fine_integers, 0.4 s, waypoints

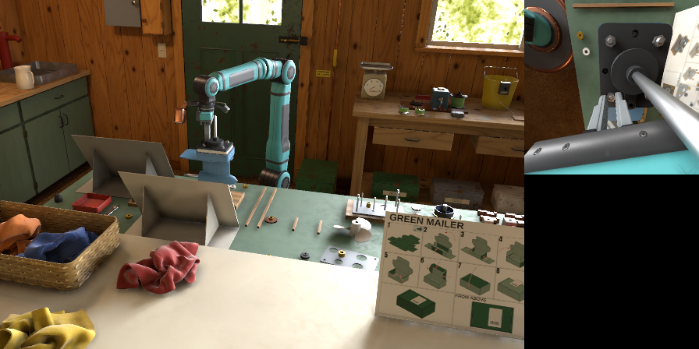R 540 -210 284, 0 0 -100, 98 22 0, 15. Base. Camera 2325 428 967, -89 -20 -41, -22 97 2
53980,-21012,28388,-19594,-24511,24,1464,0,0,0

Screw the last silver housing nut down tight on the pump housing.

53608,-20941,28368,-27487,-15130,39,660,7,16,3
